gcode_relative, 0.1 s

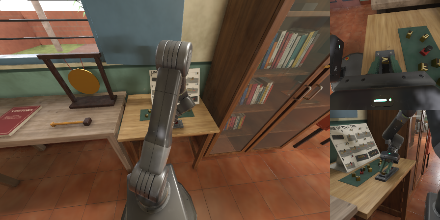R 421 -127 41, 11 74 -66, 99 -14 0, 31. Camera -88 -22 619, 72 -18 -67, -25 -97 0

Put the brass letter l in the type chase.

G91 G1 X0.1 Y0.1 Z4.8
